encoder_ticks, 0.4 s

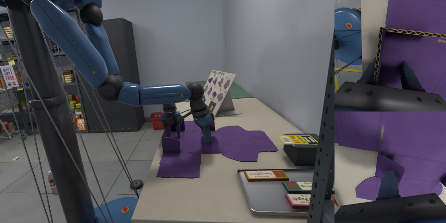R joints -10 21 67 4 -73 -4, 598 -109 855, 23 10 -97, -25 97 4, 0. L joints -24 7 79 -1 -85 -75, 444 56 814, 3 0 -100, 99 -16 3, 50. Torso joints 786. Base. Camera 460 -880 1222, -4 96 -28, 100 1 -9
1932,2281,2805,2089,1216,1998,0,1775,2126,2950,2041,1084,1193,50,786,0,0,2048

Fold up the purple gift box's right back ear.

1926,2325,2680,2117,1285,1802,0,1779,2140,2910,2045,1092,1186,50,785,0,0,2048
